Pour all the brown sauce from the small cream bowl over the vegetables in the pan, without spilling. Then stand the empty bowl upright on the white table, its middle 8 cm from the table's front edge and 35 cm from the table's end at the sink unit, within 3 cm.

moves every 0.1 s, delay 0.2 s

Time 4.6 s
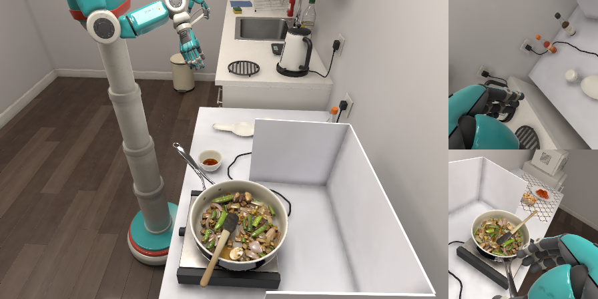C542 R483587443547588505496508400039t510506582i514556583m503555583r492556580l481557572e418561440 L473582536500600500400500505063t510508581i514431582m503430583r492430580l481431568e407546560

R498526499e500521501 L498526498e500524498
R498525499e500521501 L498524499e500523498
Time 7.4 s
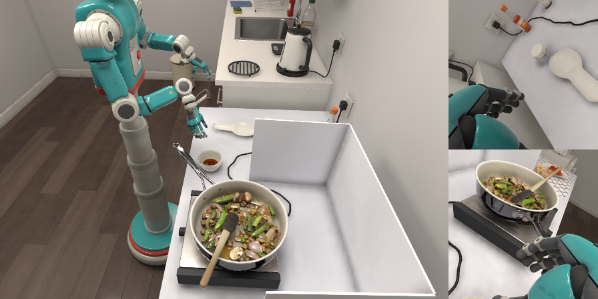C542 R483651443547588505496508400039t510506582i514556583m503555583r492556580l481557572e418624440 L473647536500600500400500505063t510508581i514431582m503430583r492430580l481431568e406609559

R499520499e501521500 L499521499e501522500
R499520499e501522500 L499521499e501522500
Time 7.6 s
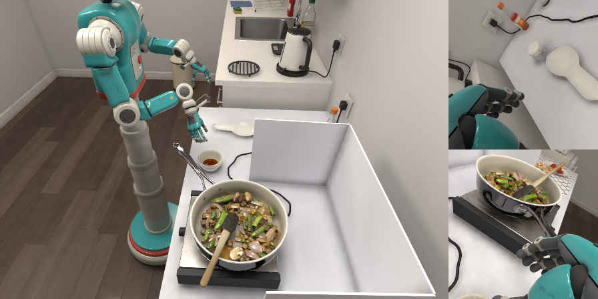C542 R483655443547588505496508400039t510506582i514556583m503555583r492556580l481557572e418629440 L473651536500600500400500505063t510508581i514431582m503430583r492430580l481431568e406614559

R499521499e501522500 L499521499e501522500
R499521499e501522500 L499520499e501522500
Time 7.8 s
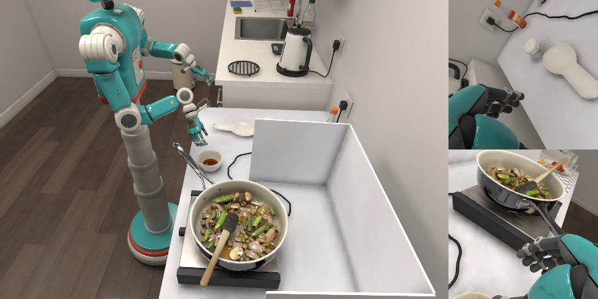C542 R483660443547588505496508400039t510506582i514556583m503555583r492556580l481557572e418633440 L473656536500600500400500505063t510508581i514431582m503430583r492430580l481431568e406618559

R499521499e501522500 L498521499e501522499
R499521499e501522500 L498521499e501522500
